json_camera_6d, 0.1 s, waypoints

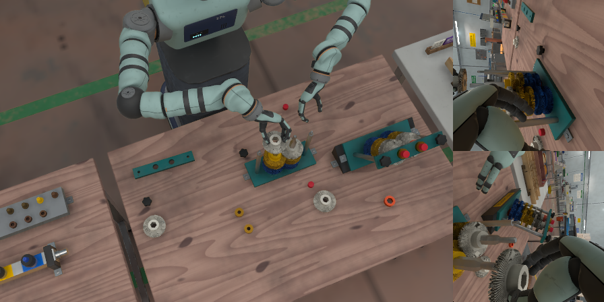R 143 -35 1400, 17 83 53, 98 -21 1, 31, tips 13 21 105, 18 63 105, 3 67 105. L 289 -125 1583, 30 78 54, 82 -51 27, 51, tips 13 -8 105, 18 -72 105, 3 -71 105. Base. Camera 1525, -1 -39 -92
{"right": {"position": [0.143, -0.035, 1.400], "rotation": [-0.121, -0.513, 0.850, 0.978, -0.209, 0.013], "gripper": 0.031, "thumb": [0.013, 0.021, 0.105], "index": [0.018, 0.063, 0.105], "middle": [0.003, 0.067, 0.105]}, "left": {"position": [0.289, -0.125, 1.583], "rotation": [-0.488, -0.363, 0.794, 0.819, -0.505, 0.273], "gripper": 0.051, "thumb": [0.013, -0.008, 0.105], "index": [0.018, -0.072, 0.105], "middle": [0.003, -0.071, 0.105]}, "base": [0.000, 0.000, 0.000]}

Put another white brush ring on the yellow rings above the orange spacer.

{"right": {"position": [0.155, -0.038, 1.406], "rotation": [-0.109, -0.510, 0.853, 0.979, -0.205, 0.002], "gripper": 0.017, "thumb": [0.015, 0.034, 0.102], "index": [0.017, 0.048, 0.102], "middle": [0.003, 0.066, 0.105]}, "left": {"position": [0.288, -0.125, 1.582], "rotation": [-0.478, -0.368, 0.798, 0.826, -0.496, 0.267], "gripper": 0.051, "thumb": [0.013, -0.008, 0.104], "index": [0.018, -0.072, 0.105], "middle": [0.003, -0.072, 0.105]}, "base": [0.000, 0.000, 0.001]}
